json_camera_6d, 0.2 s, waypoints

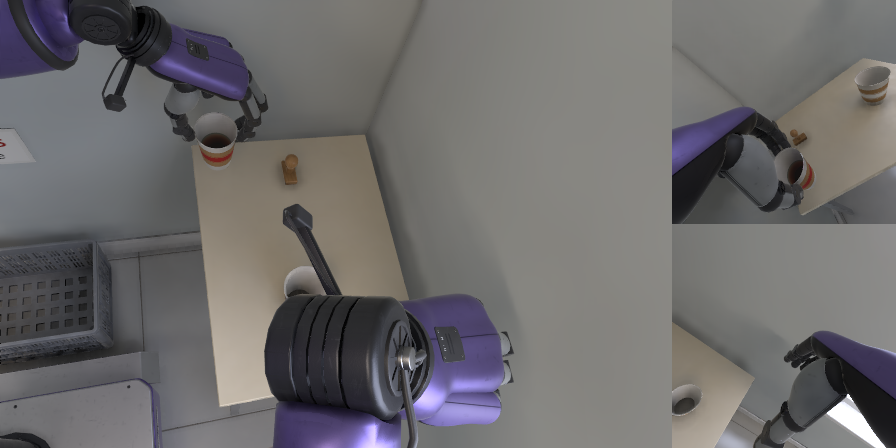R 85 177 666, -19 42 89, 96 -10 26, 168, tips 26 -19 216, 37 182 218, 7 183 219, -22 184 213, -49 181 180. L -244 -194 1012, -18 41 89, -96 15 -26, 79, tips 26 -26 217, 42 -131 219, 11 -131 219, -17 -71 106, -37 -71 95. Camera 1776, 19 -42 -89
{"right": {"position": [0.085, 0.177, 0.666], "rotation": [-0.200, -0.903, 0.379, 0.960, -0.104, 0.259], "gripper": 0.168, "thumb": [0.026, -0.019, 0.216], "index": [0.037, 0.182, 0.218], "middle": [0.007, 0.183, 0.219], "ring": [-0.022, 0.184, 0.213], "little": [-0.049, 0.181, 0.180]}, "left": {"position": [-0.244, -0.194, 1.012], "rotation": [0.236, 0.900, -0.366, -0.955, 0.146, -0.257], "gripper": 0.079, "thumb": [0.026, -0.026, 0.217], "index": [0.042, -0.131, 0.219], "middle": [0.011, -0.131, 0.219], "ring": [-0.017, -0.071, 0.106], "little": [-0.037, -0.071, 0.095]}}

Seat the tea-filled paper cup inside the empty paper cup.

{"right": {"position": [0.085, 0.177, 0.666], "rotation": [-0.200, -0.904, 0.379, 0.961, -0.105, 0.257], "gripper": 0.168, "thumb": [0.026, -0.018, 0.216], "index": [0.037, 0.182, 0.218], "middle": [0.007, 0.183, 0.219], "ring": [-0.022, 0.184, 0.213], "little": [-0.049, 0.181, 0.180]}, "left": {"position": [-0.228, -0.204, 0.966], "rotation": [0.227, 0.899, -0.374, -0.955, 0.130, -0.267], "gripper": 0.063, "thumb": [0.026, -0.031, 0.217], "index": [0.041, -0.129, 0.219], "middle": [0.011, -0.128, 0.219], "ring": [-0.018, -0.072, 0.104], "little": [-0.037, -0.071, 0.094]}}
